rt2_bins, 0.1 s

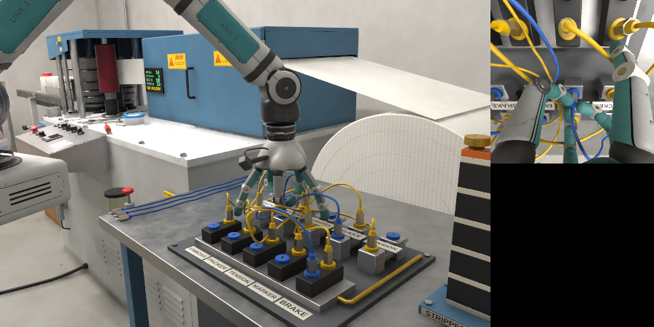R 453 -390 872, 1 -1 -100, 95 31 1, 10, tips 0 -10 129, 89 -29 145, 9 11 127, -13 9 133, -89 -29 145. Base. Camera -288 -756 1189, 82 50 -26, 51 -86 -3

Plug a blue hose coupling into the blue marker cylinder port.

0 128 128 128 128 128 128 255 128 128 128 128 128 128 128 128 128 128 128 128 128 128 128 128 128 128
